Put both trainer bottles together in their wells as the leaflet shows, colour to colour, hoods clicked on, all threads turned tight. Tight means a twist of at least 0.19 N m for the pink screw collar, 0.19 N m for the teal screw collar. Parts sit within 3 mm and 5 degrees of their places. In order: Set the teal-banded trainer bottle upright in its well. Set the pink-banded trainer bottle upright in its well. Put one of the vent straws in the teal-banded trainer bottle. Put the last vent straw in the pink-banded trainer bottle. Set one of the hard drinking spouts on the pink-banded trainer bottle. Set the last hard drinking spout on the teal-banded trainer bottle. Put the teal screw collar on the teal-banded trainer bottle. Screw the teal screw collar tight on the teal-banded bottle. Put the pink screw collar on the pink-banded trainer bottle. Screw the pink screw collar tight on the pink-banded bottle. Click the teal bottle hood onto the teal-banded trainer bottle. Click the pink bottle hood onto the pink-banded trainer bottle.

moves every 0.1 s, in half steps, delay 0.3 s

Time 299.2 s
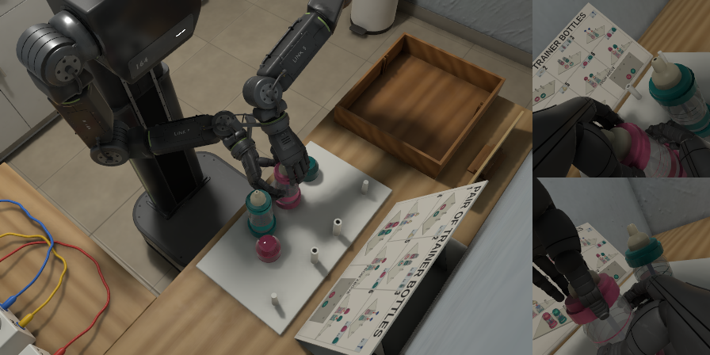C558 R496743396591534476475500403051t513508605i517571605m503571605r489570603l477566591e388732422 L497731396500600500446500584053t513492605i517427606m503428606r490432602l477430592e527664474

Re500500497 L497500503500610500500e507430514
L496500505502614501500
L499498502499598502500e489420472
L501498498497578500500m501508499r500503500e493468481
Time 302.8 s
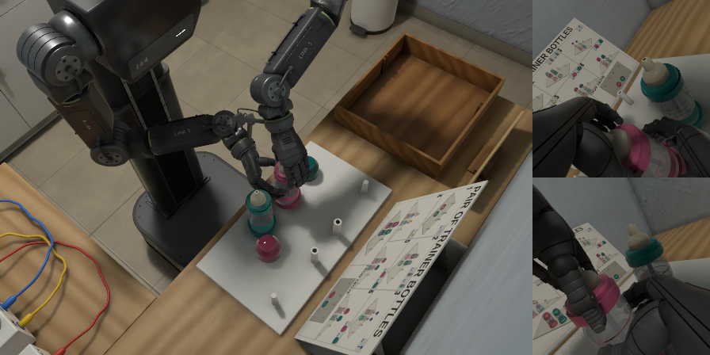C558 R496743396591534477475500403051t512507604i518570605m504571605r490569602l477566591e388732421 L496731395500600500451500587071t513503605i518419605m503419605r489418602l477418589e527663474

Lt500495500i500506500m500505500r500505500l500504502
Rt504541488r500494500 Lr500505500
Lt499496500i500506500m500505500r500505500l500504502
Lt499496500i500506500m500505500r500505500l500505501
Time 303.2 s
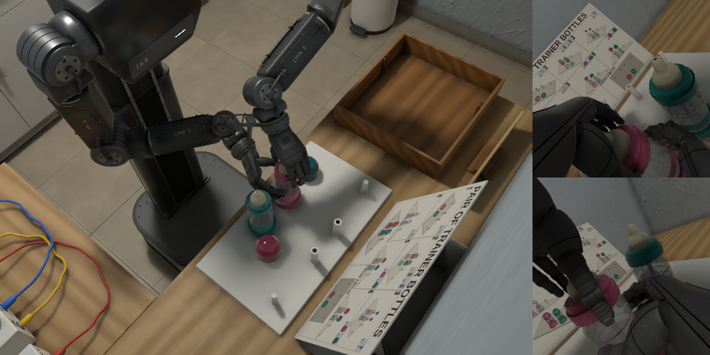C558 R496743396591534477475500403051t512507604i518570605m504571605r490569602l477566591e388732421 L497731396500600500445500584067t513501605i518422605m503420605r489420602l477420590e527663474

Lt500496500i500506500m500505500r500505500
Lt500496500i500506500m500505500r500505500l500506500
Lt500501500i500501500m500505500r500505500l500506500
Lt500500499m500500499r500506500
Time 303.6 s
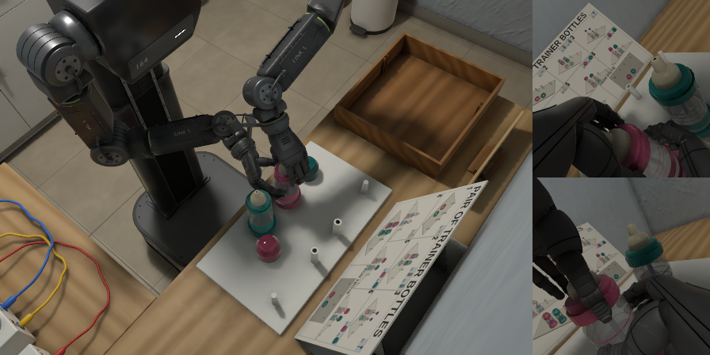C558 R496743396591534476475500403051t513507604i518570605m504571605r489569603l477566591e388732421 L497731395500600500445500584057t512497605i518428605m503426605r489426602l477425592e527663474

Lt500492500i500504500m500501500
Lt501484500i500507500m500502500
Lt501480499i499511500m500505500
L499498502500502500500
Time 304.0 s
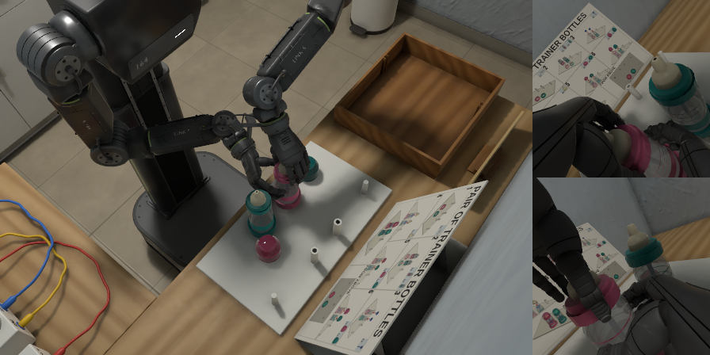C558 R496743396591534476475500403051t513507604i518570605m504571605r489569603l477566591e388732421 L497731395500600500445500584056t513496604i518428605m503428605r489433602l477432592e527663474

L500498500500520500500t501482498i499512499m500507499r500501500l500501500
L499500502501542498500e509482521
L499500502501576498500
L497500503500600500500i500512499m501506499e510444525
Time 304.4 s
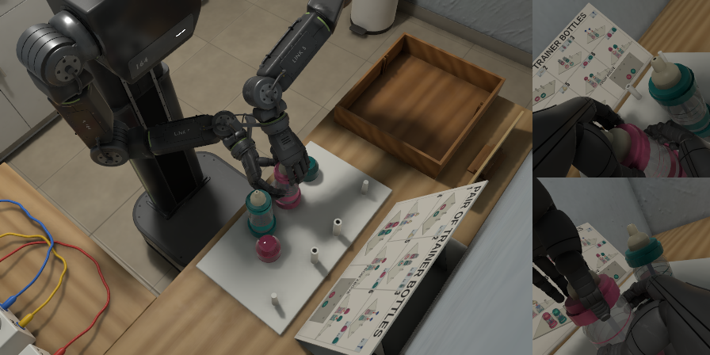C558 R496743396591534477475500403051t513507604i518570605m504571605r489569603l477566591e388732421 L497731396500600500446500584053t513494605i518428606m503428606r489434602l477432592e527663474

L497500503502602501500
L499500502499590502500
L499500502499576502500
L502500501500568500500e485436469
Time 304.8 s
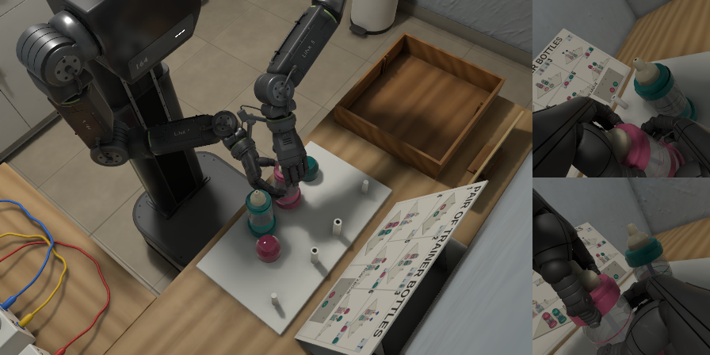C558 R496743396591534476475500403051t513507604i518570605m504571605r489569603l477566591e388731421 L496731396500600501495499600053t513494604i517429605m503429605r489434602l477433592e529655478

L503498500500564500500
L501498498498564499500
L499500502500564500500t498482498
L497500503500566500500
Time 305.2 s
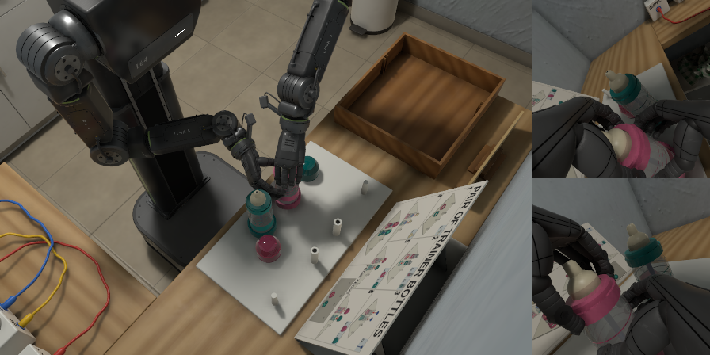C558 R496743396591534476475500403051t513507604i518570605m504571605r489569603l477566591e388732421 L497731396500600501537499593053t514494604i518429605m503429605r489434602l477433592e527645474

L496500505502566501500
L496500502500562503500
L496500502499544502500
hold
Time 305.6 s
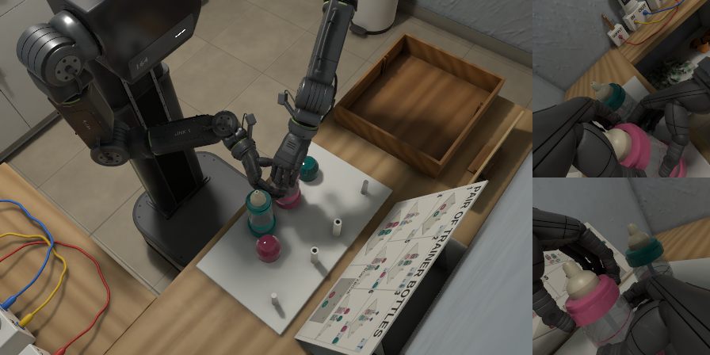C558 R496743396591534476475500403051t513507604i518570605m504571605r489569603l477566591e388732421 L497731396500600500569500573053t513494604i518429605m503429605r489434602l477433592e528657477

hold
L499498502
hold
L499498502501496498500e500490497
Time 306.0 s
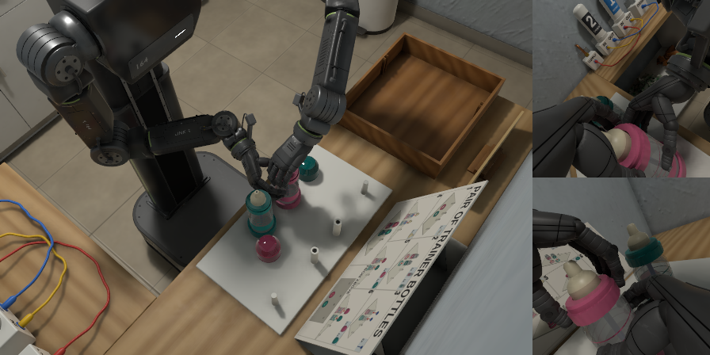C558 R496743396591534476475500403051t513507604i518570605m504571605r489569603l477566591e388732421 L497731396500600500581501558053t513494604i518429605m503429605r489434602l477433592e528662476

L497500503501480498500e503482505
L496500505500464500500
L498500506500452500500t501482499r500503500
L498498506500456500500e505460510
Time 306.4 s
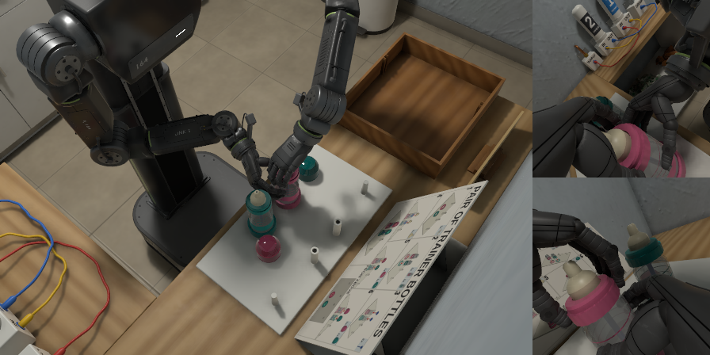C558 R496743396591534476475500403051t513507604i518570605m504571605r489569603l477566591e388731421 L497731396500600500580500561053t512494604i518429605m503429605r489434602l477433592e528660476

L499498504500480500500
L499500502500510500500
L500502500501538498500
L500500500501554498500
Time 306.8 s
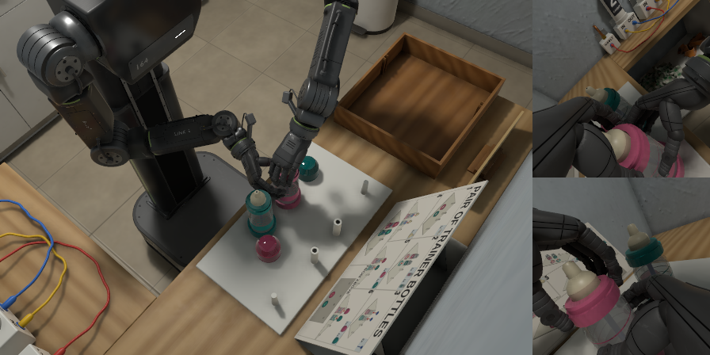C558 R496743396591534477475500403051t513507604i518570605m504571605r489569603l477566591e388732421 L496731397500600500563500578053t511494605i518429605m503428605r489435602l477433592e529655478

L499500502500554500500
L497500500500544500500e491522477
L497500500500526500500
hold
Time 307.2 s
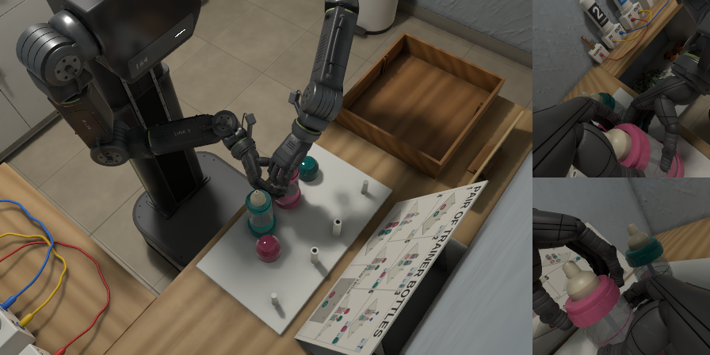C558 R496743396591534476475500403051t513507604i518570605m504571605r489569603l477566591e388731421 L497731396500600500580500559053t512494605i518429605m503428605r489435602l477433592e528661476

L499498502500504500500
hold
hold
L497500500500492500500
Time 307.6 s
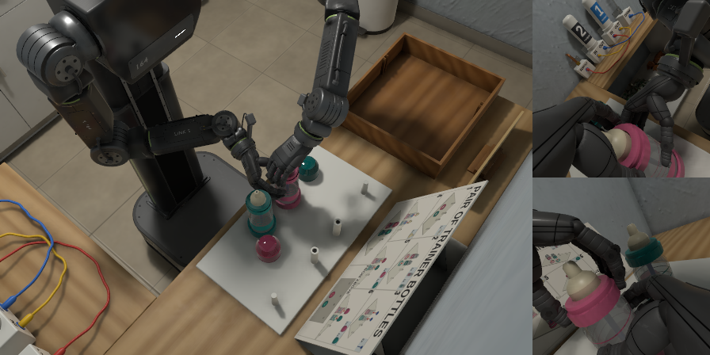C558 R496743396591534476475500403051t513507604i518570605m504571605r489569603l477566591e388732421 L497731396500600500587500550053t512494605i518429605m503429605r489435602l477433592e527662474

L497500497500482500500
L497500497500476500500
L497498497500474500500t502481498r501501500
L497498497500474500500
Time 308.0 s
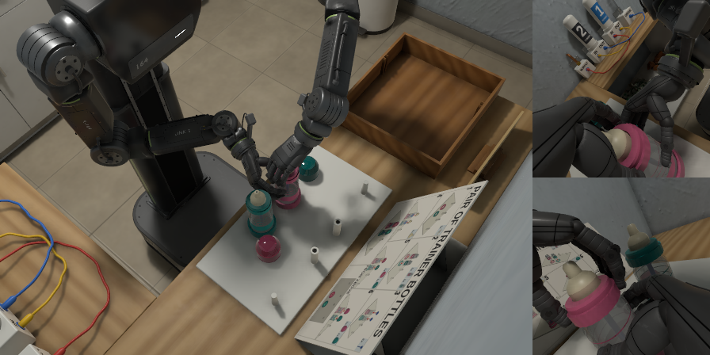C558 R496743396591534476475500403051t513507604i518570605m504571605r489569603l477566591e388732421 L497731396500600500584500554053t512494605i518429605m503429605r489435602l477433592e527662475

L495498496500474500500
L495500496500474500500
L495498496500476500500e502478501
Ri498476496m500487497r501494499 L496500499500494500500
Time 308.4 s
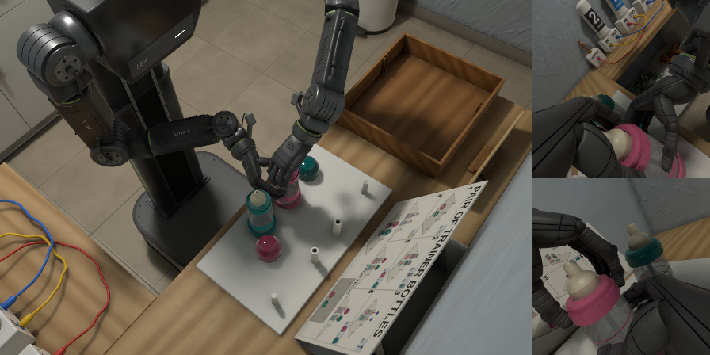C558 R496743396591534477475500403051t513507604i518570605m504571605r489569603l477566591e388732421 L496731396500600500576500565053t513494605i518429605m503429605r490435602l477433592e528660476

L497498500500514500500
L497500500500540500500
L499500502500556500500
L499500502500556500500
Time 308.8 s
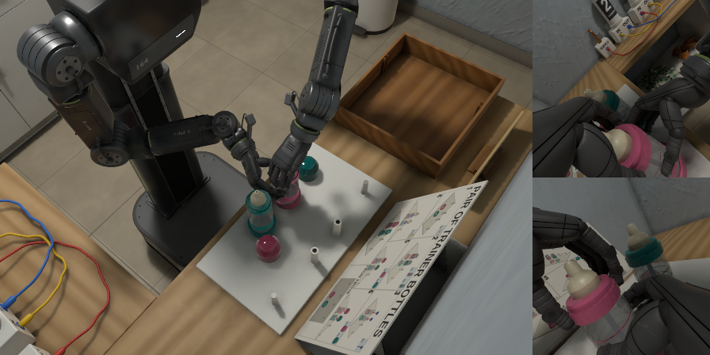C558 R496743396591534476475500403051t513507604i517570605m503571605r490569603l477566591e388732421 L496731395500600500572500570053t513495605i518430605m503429605r490436602l477433592e528658476

L499500502499546502500e488520474
L497498503499528502500
Lt495481498m500504500
L497500503500506500500
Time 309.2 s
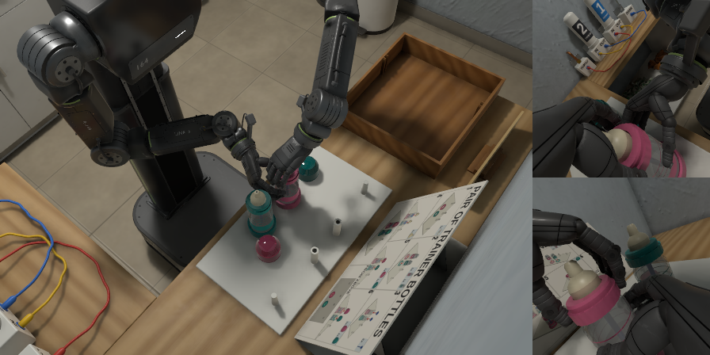C558 R496743396591534476475500403051t513507604i516570605m503571605r490569602l477566591e388732421 L497731395500600500590500544052t517494605i517429605m503430605r490436602l477433592e526663473

Lt492481498
hold
Lt491481498i501512499m502504499
L499498502500506500500
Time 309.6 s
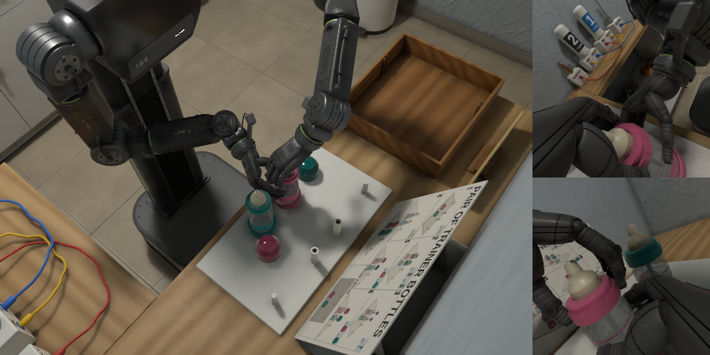C558 R496743396591534476474500403051t514507604i516570605m503570605r490568602l477566591e388731422 L496732396500600500591500541052t517494605i517429605m502430606r490436602l477433592e526663472

L499500502500510500500
Rt501541488 L499500502500512500500t490481498
L496500502498514499500
Lt489482497
hold
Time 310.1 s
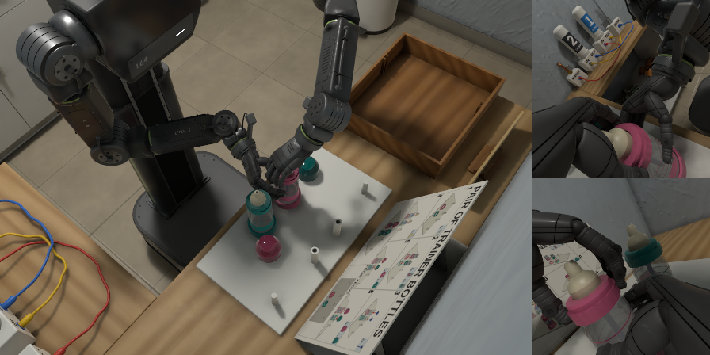C558 R496743396591534475474500403051t514507604i516570605m503570605r490568602l477566591e388731422 L497732396500600500593500538052t516494605i517429605m503429605r490436602l477433592e526664471

L499498502t488482497i502512499
hold
hold
L499500502500502500500
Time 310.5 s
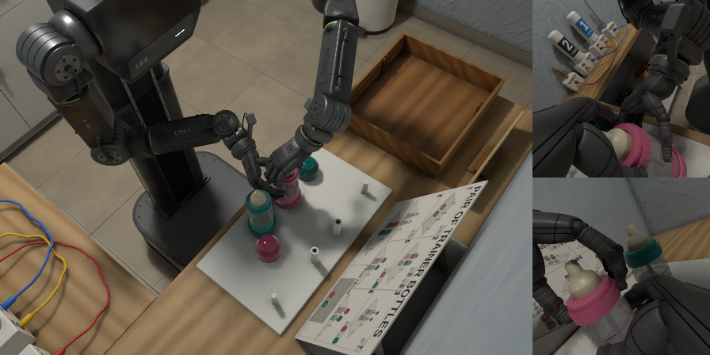C558 R496743396591534475474500404051t514507604i516570605m503571605r489568602l477566591e388731422 L496732396500600500594500535052t514494604i518429605m503429605r489436602l477433592e526664471

L499500502500500500500
Rt500541488i501477496 L499500502500498500500
Lt493486499i500508500m501504500
Lt498495500i500503500m500502500
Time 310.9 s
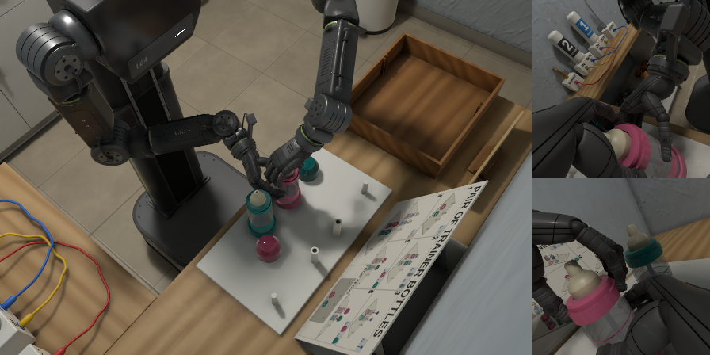C558 R496743396591534475474500404051t514507604i516570605m503570605r489568602l477566591e388731422 L497732396500600500593500536052t513494604i519429605m503429605r489435602l477433592e526664471

L497498500t500501500i500499500m500499500r500499500l500499500
Lt500501500i500499500m500499500r500498500l500498500
Lt499502500i500498500m500498500r500497500l500497500
Lt499502500i500498500m500497500r500497500l500497500
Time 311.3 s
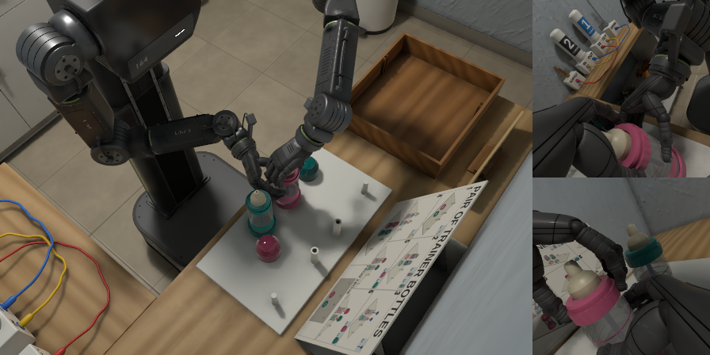C558 R496743396591534476474500403051t513507604i517570605m503571605r490569602l477566591e388731422 L497732396500600500593500537054t514495605i519428605m503428605r490435602l477433592e526664471

Lt499505500i500494500m500494500r500493500l500494500
Lt499508500i499491500m500492500r500485500l500488497
Lt499505500i499493500
hold
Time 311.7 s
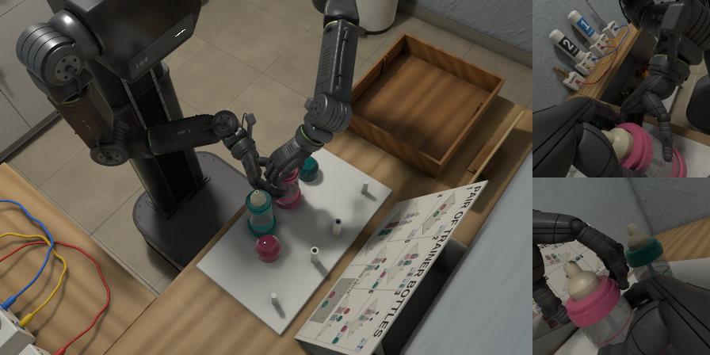C558 R496743396591534476475500403051t512507604i518570605m503571605r490569602l477566591e388731421 L497731396500600500593500536061t514498604i519426605m503425605r489431602l476428592e526664471

Rt500532493i499482497m501490498r500496500 Ll500497499
Rt500511500i500494500m500497500r500498500
Rt500499500i500501500m500501500r500501500
Rt500499500m500501500r500501500l500502500
Rt500499500i500502500m500502500r500502500l500503500
